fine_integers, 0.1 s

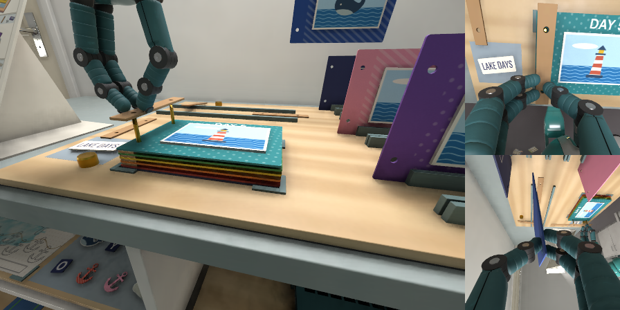R 659 -149 1051, -11 69 -72, -99 -15 1, 0, tips 0 -7 145, 12 8 147, -12 6 146. L 372 177 866, -1 0 -100, -1 -100 0, 3, tips 0 9 146, 12 -11 146, -12 -11 147. Base. Head 13 25. Camera 180 21 897, 88 21 -42, 23 -97 0
65925,-14886,105122,-19169,16548,7865,0,0,-697,14480,1151,782,14679,-1151,603,14555,37245,17682,86600,-31397,131,211,268,0,896,14620,1151,-1101,14624,-1151,-1063,14733,0,0,0,2321,4341

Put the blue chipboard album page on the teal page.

65929,-14880,105127,-19165,16543,7869,0,0,1822,12949,1151,-1611,13383,-1151,-1049,13704,37234,17731,86500,-31397,130,208,0,0,204,14344,1151,-688,14466,-1152,-458,14521,-3,-5,-3,2321,4341
